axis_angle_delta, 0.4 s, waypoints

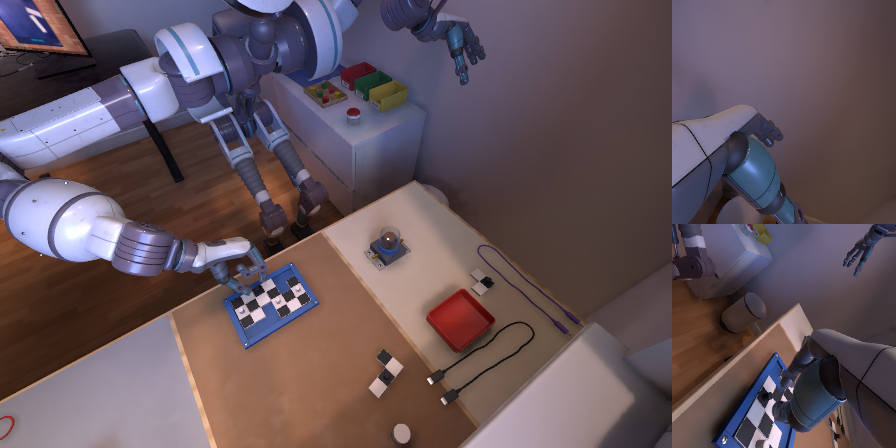R 593 -345 58, 42 11 -90, -10 99 8, 12, tips 21 36 153, 23 81 155, 9 56 86. L 550 400 322, 62 26 -75, 39 -92 0, 119, tips 21 14 152, 30 -130 154, 6 -130 154. Base. Camera 1010 -387 720, -51 36 -78, 61 79 -3

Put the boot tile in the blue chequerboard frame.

right position: 6.6 2.3 4.1; rotation: -0.10 -0.02 -0.99 5.5; gripper: 1.1; thumb: 0.0 0.0 0.0; index: 0.0 0.0 0.0; middle: -0.1 -0.1 0.7
left position: 0.0 0.0 0.0
base: 0.0 0.0 0.0
